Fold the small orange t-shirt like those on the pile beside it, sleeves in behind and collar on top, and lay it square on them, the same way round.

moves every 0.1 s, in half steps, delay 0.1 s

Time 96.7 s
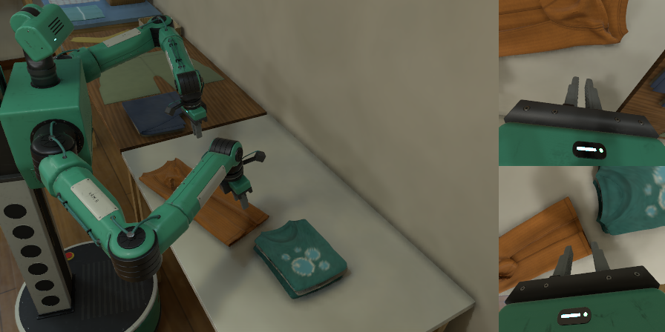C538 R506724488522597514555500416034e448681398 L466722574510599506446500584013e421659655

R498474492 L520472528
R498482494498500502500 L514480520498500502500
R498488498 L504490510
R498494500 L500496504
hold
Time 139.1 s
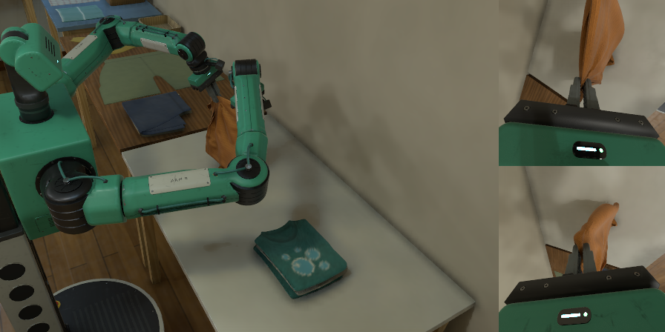C538 R508690557507592540437535431006e506668446 L482690580538592511437535431007e383650625

R499460497e499462504 L499460497e503464499
R499466497e500470504 L498466499e503470499
R498466499e500472504 L498468499e503470499
R498464499e500468504 L499464497e504468500
R499460497e499464504 L499460497e504464500
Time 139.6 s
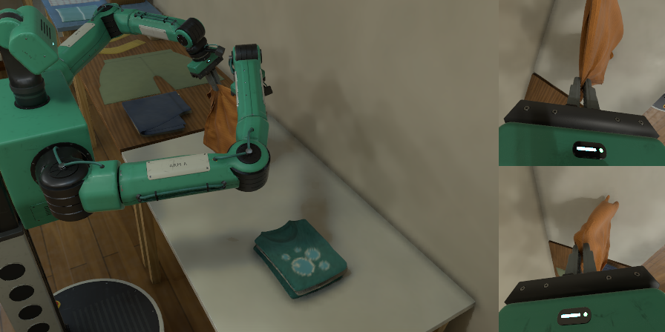C538 R508679557507592540437535431006e506657446 L482679580538592511437535431007e383640625

R499458497e499462504 L497458497e503464499
R499464497e499468504 L497464497e503470499
R499472497e499474504 L499470497e504474500
R499468497e500472504 L500468500e504470500
R499460497e499466504 L498460499e504464500
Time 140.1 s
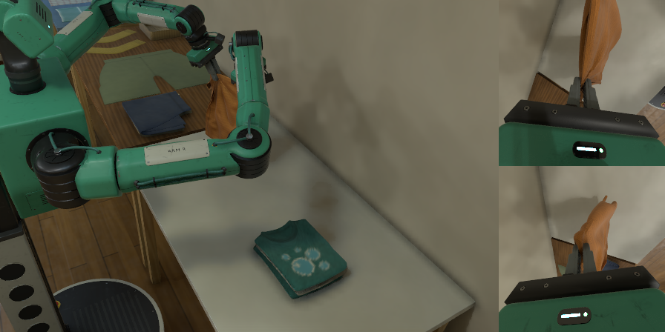C538 R508669557507592539437535431006e506646446 L482668580538592511437535431007e384628625

R497456497e499460504 L497456497e503462499
R497464497e499466504 L497462497e504468500
R499466497e500468504 L499466497e504468500
R499468497e499468502 L499468497e504466500
R499476497e499474502 L499476497e504474501
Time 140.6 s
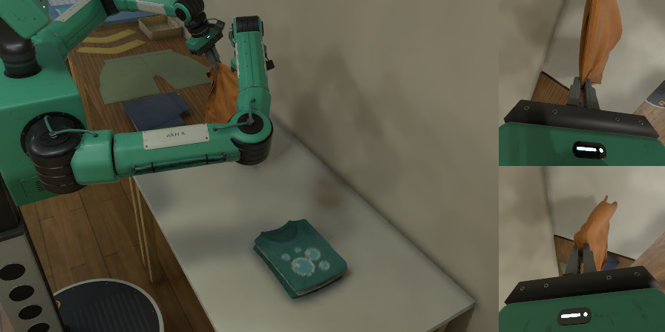C538 R508659557507592540437535431006e506637446 L482659580538592511437535431007e383620625

Le502488501
hold
hold
hold
hold
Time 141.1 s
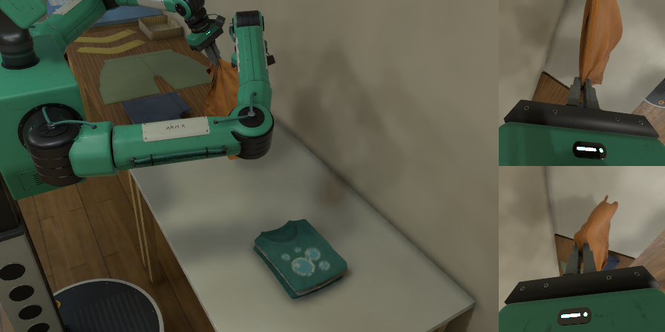C538 R508657557507592540437535431006e506634446 L482657580538592511437535431007e383616625

hold
hold
hold
hold
B501500494
B503500480
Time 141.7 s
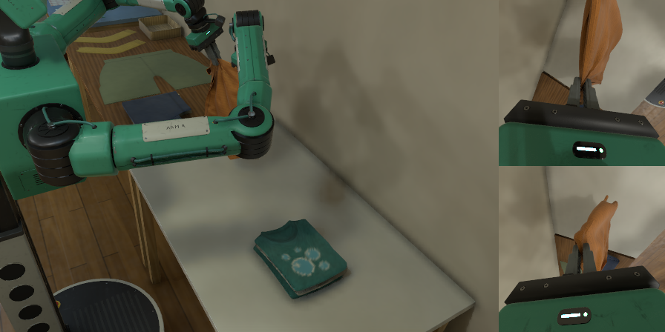C538 R508657557507592540437535431006e506634446 L482656580538592511437535431007e383616625

B505500464
B506500450
B508499441
B509499437
B508499439
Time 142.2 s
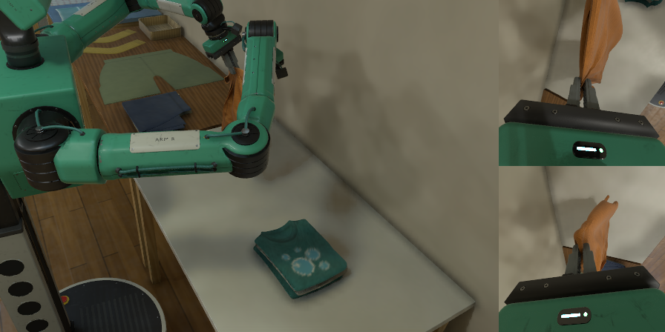C538 R524657532514592538426535443005e502634419 L502657558539592504426535443007e417616619

B507500447
B505500460
B503500476
hold
hold
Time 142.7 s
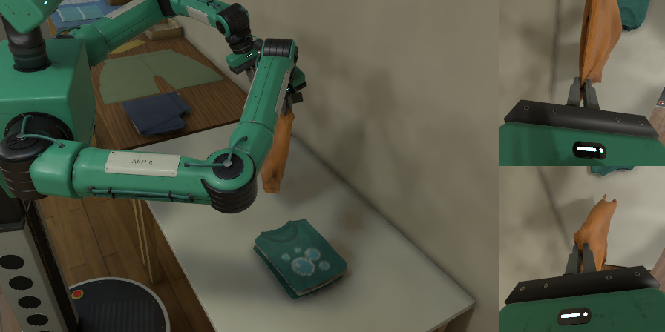C538 R534657508519591536418535454005e496634403 L516656537540592499418535454007e437616612

hold
hold
hold
hold
hold
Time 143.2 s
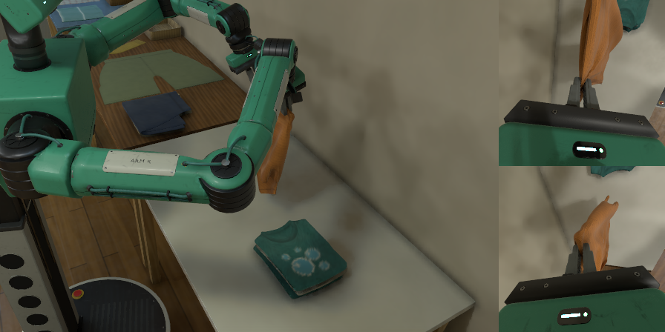C538 R533656508519592535418535454005e496634403 L516656538540592498418535454007e437616612

hold
hold
hold
hold
hold
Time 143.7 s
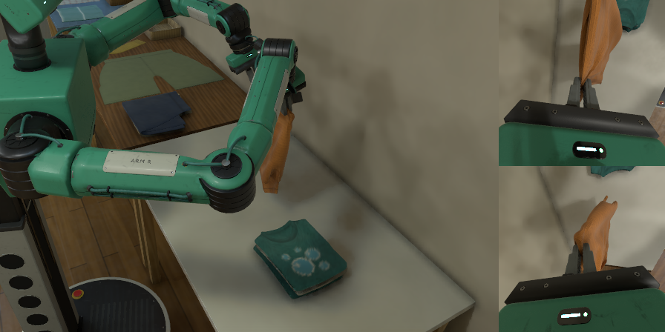C538 R533656508519592535418535454005e496634403 L516656538540592498418535454007e437616612

hold
hold
hold
hold
R498498492 L498498492
R499498486 L499498486
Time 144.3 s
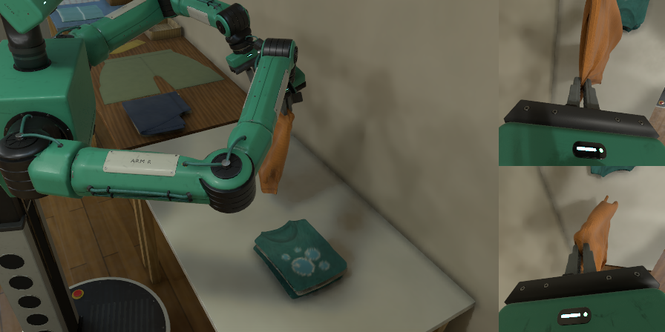C538 R533656508520592535418535454005e496634402 L516656537540592498418535454007e438616612

R499498478 L499496478
R499496472 L501496472
R502496466 L502496466
R502498460 L502496460
R502498452 L502496452
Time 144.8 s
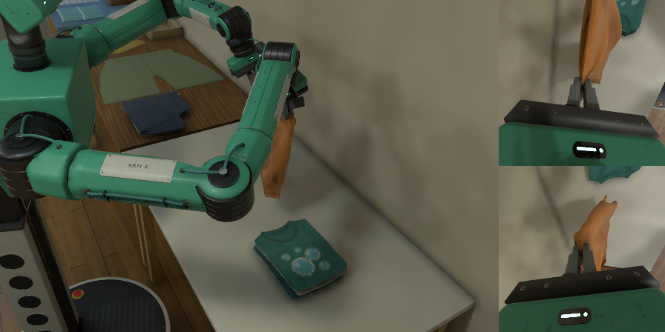C538 R534656501519591535418535454005e495635398 L517656531540592499418535454007e441615608

R503496446500498500500 L503498446500500500500
R503494438 L503496440500498500500e534488456
R503496436 L503496436e534486452
R503496434 L503494434
R503496434 L503494434
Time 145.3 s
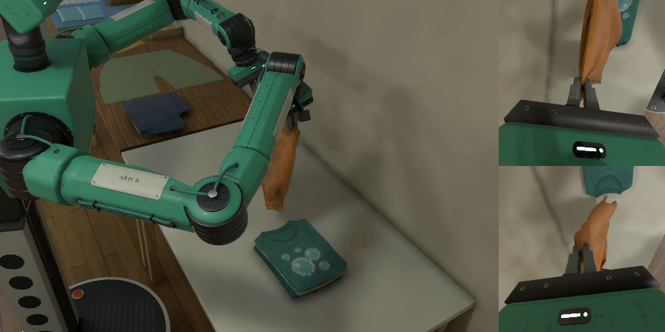C538 R536656483519591536419535454005e491637382 L519656513539592499418535454007e452612595

R505496434 L505494434
R503496436498498500500 L505496434500500500500
R503496436 L503496436
R503496436 L503496436e527492443
R503496436 L503496436498498498500e525490441
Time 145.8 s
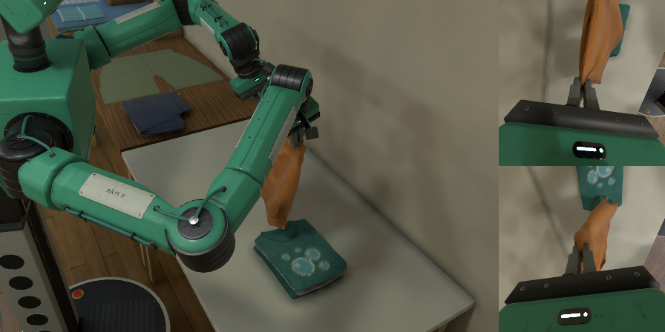C538 R538655467519592535419535453005e486638371 L520655496539592499419534453007e459611583

R503494436 L503496436e523494441
R503494436 L503496438500500500500
R503496438498498502500 L503496438
R505496442 L503496442
R504496448500500500500 L502496448
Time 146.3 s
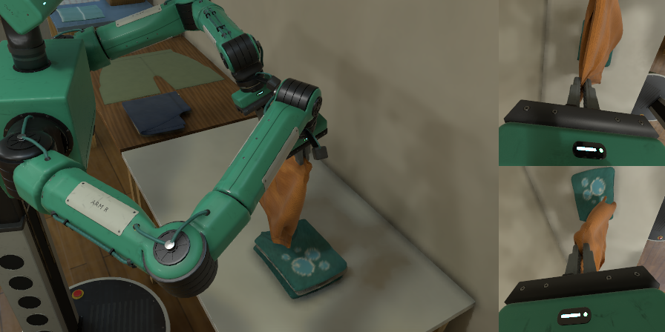C538 R540655448518592535419534452005e479639359 L522655478539592500419534452007e465608566

R500496456 L502496456
R500496462 L500496462
R500496468 L500496468498498500500
R499496476 L501496476e503494470
R499496482 L499496482e503496476
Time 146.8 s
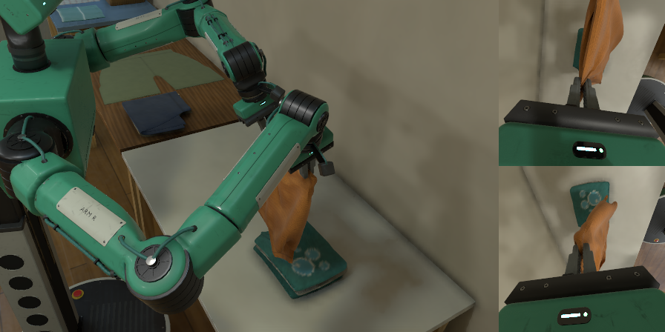C538 R541654437518592535419534452005e474639352 L523654466539592499419534451007e468609554

R499496488 L499496488
R498498496
L498498500
hold
L496498502
hold
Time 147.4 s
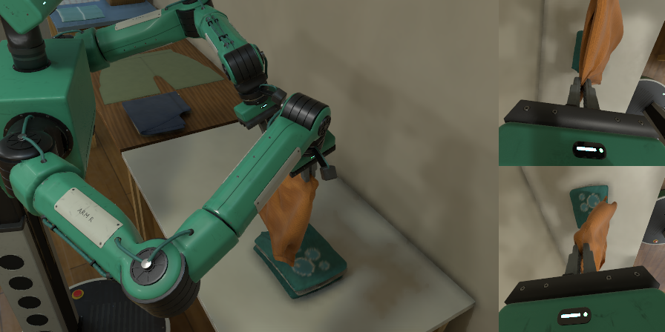C538 R541654434518592535419534452005e473639351 L524654463539592499420534451007e468608551

hold
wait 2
R496496504 L496498504
L496496506
R496496504 L496496506
hold
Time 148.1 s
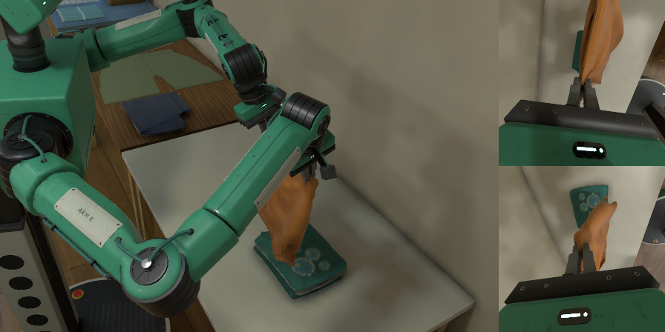C538 R541654434518592535419534452005e473639351 L524654464539592499420534451007e468608552

hold
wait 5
R500502504 L500504504
R502510506500498500500 L502510504
R508518508 L508518506
R514524509 L514524509
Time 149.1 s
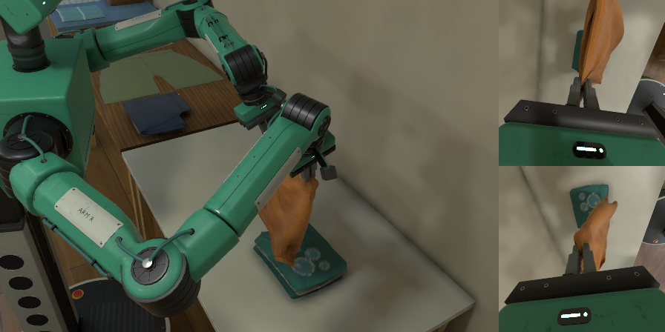C538 R542655435518592535420534451005e473640351 L524655464539592499420534451007e468609552

R517528513 L517528513
R521528515 L521530517502502498500
R525526519 L525528519
R529524521 L527524519500500500500
R531524521 L529524521
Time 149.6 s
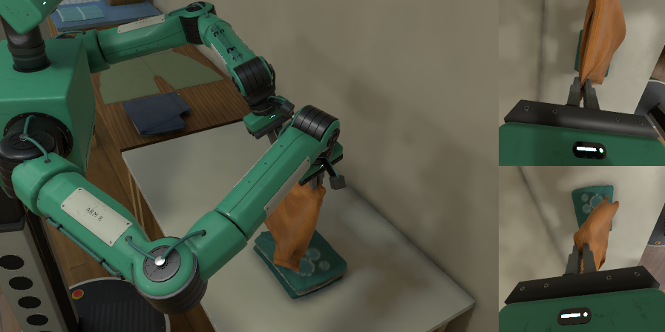C538 R548663439517592536420534451005e476643355 L530663467540592500419535452007e469614553

R529524521 L531522523e504518502
R527524519 L529524521e504518500
R525524519 L525526521e504518500
R525526519498500500500 L525528519498500500500
R525528519 L525526519498500502500
